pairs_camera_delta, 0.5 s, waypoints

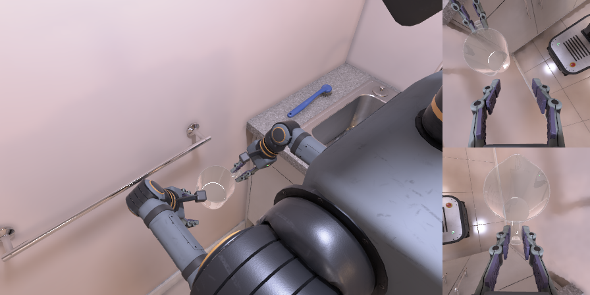R 56 82 1004, -53 53 66, -46 -83 30, 21. L -85 174 875, 34 28 90, 18 92 -36, 60. Camera 826, -1 -66 -75

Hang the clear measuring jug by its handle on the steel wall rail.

R: position x=-76 y=+26 z=-10 rotation rx=-1.1 ry=-10.8 rz=-8.4 grip=-21 | L: position x=+3 y=+2 z=+2 rotation rx=-0.1 ry=+0.7 rz=+1.0
